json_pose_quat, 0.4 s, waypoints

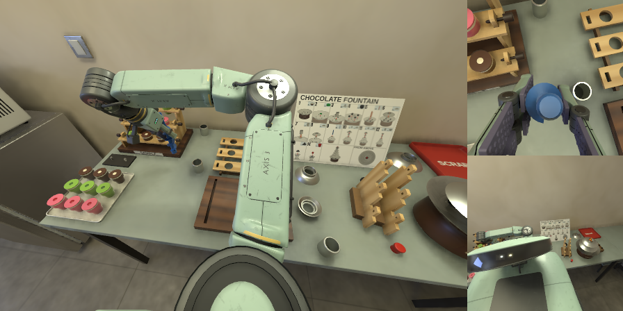R 668 308 197, 51 -12 -85, -24 -97 -1, 29. Base. Camera 237 10 551, 70 9 -71, 12 -99 0
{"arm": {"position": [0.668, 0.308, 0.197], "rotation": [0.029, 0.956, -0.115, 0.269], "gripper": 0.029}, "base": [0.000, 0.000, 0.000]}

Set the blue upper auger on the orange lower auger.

{"arm": {"position": [0.676, 0.256, 0.209], "rotation": [0.035, 0.956, -0.136, 0.258], "gripper": 0.020}}
